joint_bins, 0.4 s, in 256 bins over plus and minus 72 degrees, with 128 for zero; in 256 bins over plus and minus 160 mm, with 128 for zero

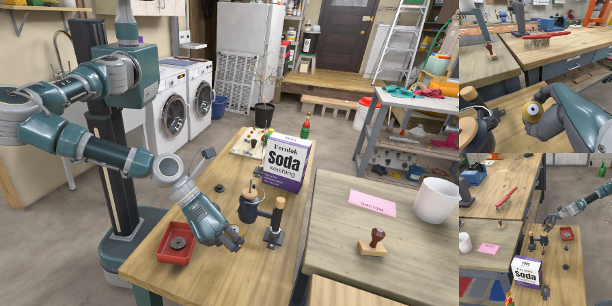R joints 84 95 -107 107 -147 33 -61, 508 -482 87, 50 31 -81, 53 -85 1, 39, tips 15 19 124, 23 73 125, 6 73 125, -9 40 59, -21 40 54. Torso joints 603. Camera 539 -923 558, -10 87 -49, 99 14 5

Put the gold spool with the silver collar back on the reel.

136 130 149 142 145 166 123 65 128 128 128 128 128 128 128 128 128 128 128 127 128 128 127 128
